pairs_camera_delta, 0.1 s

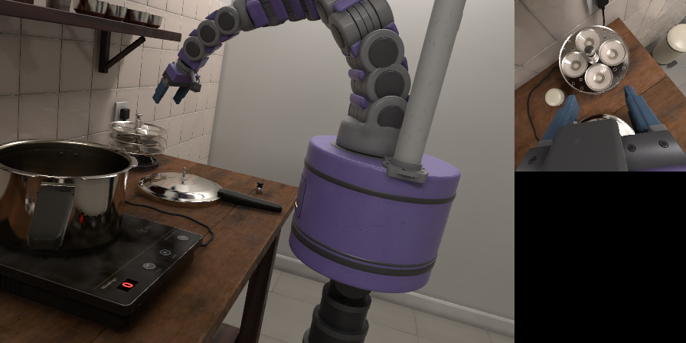R -288 -234 1398, -56 62 55, 65 -9 76, 71. Base. Camera 450, 17 -95 -26

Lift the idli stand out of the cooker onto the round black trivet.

position x=+0 y=+0 z=+0 | base forward=+0 left=+0 turn_left=+0.0
